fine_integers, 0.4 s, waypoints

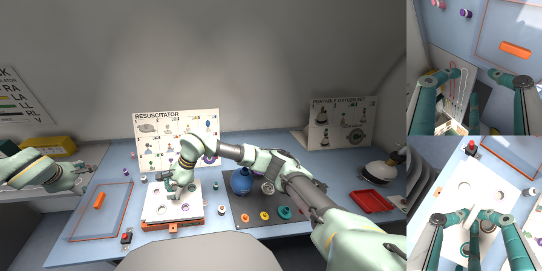R 411 67 98, -13 39 -91, 99 4 -13, 15, tips 0 -18 147, 12 8 145, -12 7 145. L 474 418 144, 45 22 -87, -60 -64 -47, 57, tips 0 37 147, 32 -18 147, -32 -18 146. Base. Camera 111 -9 616, 77 -10 -63, -12 -99 0
41132,6672,9796,-19262,-19588,-2682,1469,0,-1813,14662,1161,773,14527,-1198,715,14540,47371,41845,14355,-24995,10523,-4783,5723,0,3681,14667,3167,-1827,14657,-3164,-1814,14607,0,0,0

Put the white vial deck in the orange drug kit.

41576,7023,8723,-19421,-19707,-2388,0,0,-1029,14348,1047,206,14353,-1145,172,14405,47375,41878,14352,-24993,10521,-4786,5756,0,3672,14668,3199,-1781,14653,-3138,-1840,14601,15,-20,4
